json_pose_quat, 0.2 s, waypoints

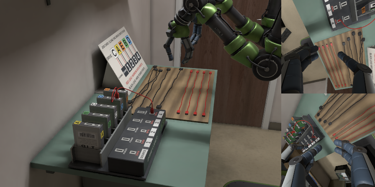R 468 24 322, 27 27 -92, -52 -77 -38, 31, tips 0 -25 145, 12 23 147, -12 24 146. L 485 160 289, -3 5 -100, 91 -42 -5, 50, tips 0 34 145, 12 -33 146, -12 -32 146. Base. Camera 318 1337 690, 24 -87 -43, -97 -26 -2
{"right": {"position": [0.468, 0.024, 0.322], "rotation": [0.174, -0.936, 0.293, -0.088], "gripper": 0.031, "thumb": [0.000, -0.025, 0.145], "index": [0.012, 0.023, 0.147], "middle": [-0.012, 0.024, 0.146]}, "left": {"position": [0.485, 0.160, 0.289], "rotation": [0.030, -0.841, -0.540, -0.003], "gripper": 0.050, "thumb": [0.000, 0.034, 0.145], "index": [0.012, -0.033, 0.146], "middle": [-0.012, -0.032, 0.146]}, "base": [0.000, 0.000, 0.000]}

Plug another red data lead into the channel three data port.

{"right": {"position": [0.468, 0.023, 0.322], "rotation": [0.173, -0.936, 0.293, -0.089], "gripper": 0.032, "thumb": [0.000, -0.025, 0.146], "index": [0.012, 0.024, 0.147], "middle": [-0.012, 0.024, 0.147]}, "left": {"position": [0.485, 0.159, 0.289], "index": [0.012, -0.034, 0.147], "middle": [-0.012, -0.033, 0.146]}, "base": [0.000, -0.035, 0.001]}
